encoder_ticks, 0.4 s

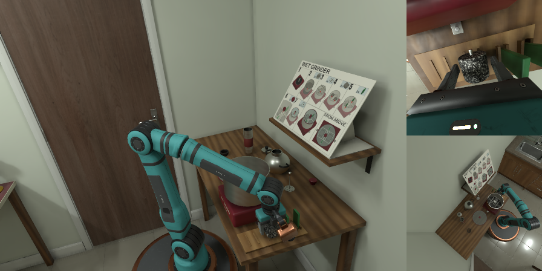R joints 16 -15 129 8 68 49, 460 -85 43, 1 14 -99, 93 36 6, 72. Camera 385 -924 926, -16 88 -45, 99 12 -12
2232,1880,3512,2143,2819,2605,72

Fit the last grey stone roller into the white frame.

2233,1879,3512,2142,2820,2604,28
